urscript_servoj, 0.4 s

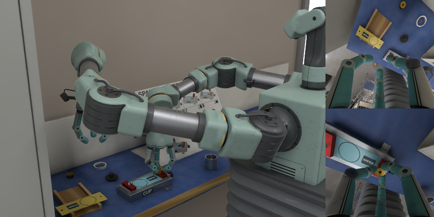R joints 98 -12 -105 74 -105 91 -26, 452 156 56, 0 0 -100, -12 -99 0, 17, tips 0 -16 145, 18 2 146, -9 13 145. L joints 111 54 -95 87 -124 128 -47, 513 372 220, 0 0 -100, 82 -57 0, 37, tips 0 26 146, 23 -13 146, -23 -13 147. Torso joints 348. Base. Camera -401 982 672, 67 -67 -32, -70 -71 -1
servoj([1.7120, -0.2076, -1.8325, 1.2988, -1.8244, 1.5881, -0.4552]) # right
rq_move(224) # right
set_thumb([0.000, -0.016, 0.145]) # right
set_index([0.018, 0.002, 0.146]) # right
set_middle([-0.009, 0.013, 0.145]) # right
servoj([1.9348, 0.9383, -1.6644, 1.5128, -2.1672, 2.2275, -0.8171]) # left
rq_move(189) # left
set_thumb([0.000, 0.026, 0.146]) # left
set_index([0.023, -0.013, 0.146]) # left
set_middle([-0.023, -0.013, 0.147]) # left
set_torso([0.348])
set_base([0.000, 0.000, 0.0000])

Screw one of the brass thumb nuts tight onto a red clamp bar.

servoj([1.6832, -0.1960, -1.7821, 1.3091, -1.9013, 1.6445, 0.2287]) # right
rq_move(255) # right
set_thumb([0.000, 0.002, 0.135]) # right
set_index([-0.014, 0.004, 0.130]) # right
set_middle([0.004, -0.014, 0.129]) # right
servoj([1.9376, 0.9408, -1.6638, 1.5186, -2.1674, 2.2297, -0.8148]) # left
rq_move(188) # left
set_thumb([0.000, 0.027, 0.146]) # left
set_index([0.023, -0.013, 0.147]) # left
set_base([0.000, 0.000, -0.0005])
